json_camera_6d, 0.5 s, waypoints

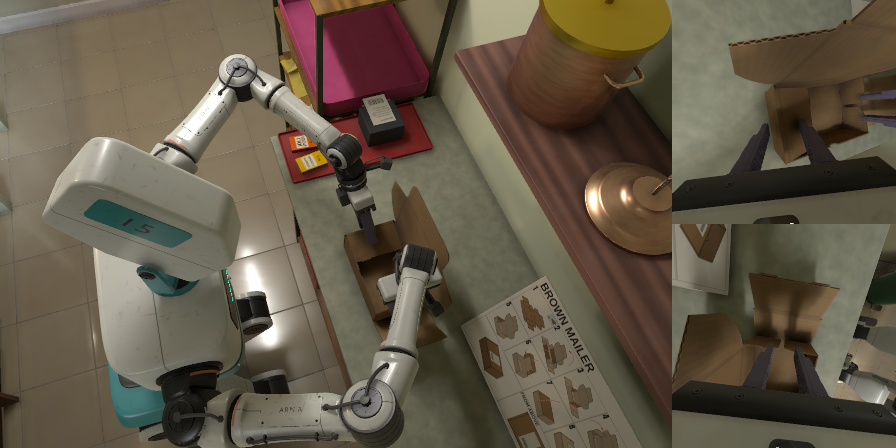R 153 188 1182, -1 45 89, -94 30 -16, 37. L 81 19 1277, 24 69 69, 30 62 -73, 54. Base. Camera 1215, 2 -45 -89
{"right": {"position": [0.153, 0.188, 1.182], "rotation": [0.342, 0.842, -0.418, -0.940, 0.301, -0.162], "gripper": 0.037}, "left": {"position": [0.081, 0.019, 1.277], "rotation": [0.923, -0.380, 0.058, 0.300, 0.619, -0.726], "gripper": 0.054}, "base": [0.000, 0.000, 0.000]}

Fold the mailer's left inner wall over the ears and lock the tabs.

{"right": {"position": [0.148, 0.197, 1.198], "rotation": [0.342, 0.841, -0.420, -0.939, 0.286, -0.192], "gripper": 0.039}, "left": {"position": [0.081, 0.024, 1.284], "rotation": [0.924, -0.376, 0.062, 0.301, 0.621, -0.723], "gripper": 0.044}, "base": [0.000, 0.000, 0.000]}
